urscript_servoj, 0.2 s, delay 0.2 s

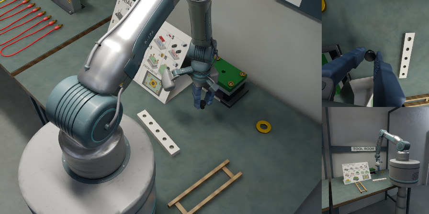R joints -7 57 110 -16 18 -41, 499 38 129, -6 -9 -99, -90 44 2, 27. Torso joints 438. Base. Camera -178 -449 1156, 43 44 -79, 71 -70 0
servoj([-0.1263, 0.9915, 1.9212, -0.2766, 0.3132, -0.7207])
rq_move(180)
set_torso([0.438])
set_base([0.000, 0.000, 0.0000])

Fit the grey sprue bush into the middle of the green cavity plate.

servoj([-0.1347, 1.0724, 1.5812, -0.1399, 0.6014, -1.0312])
rq_move(201)
set_base([0.000, 0.000, 0.0003])
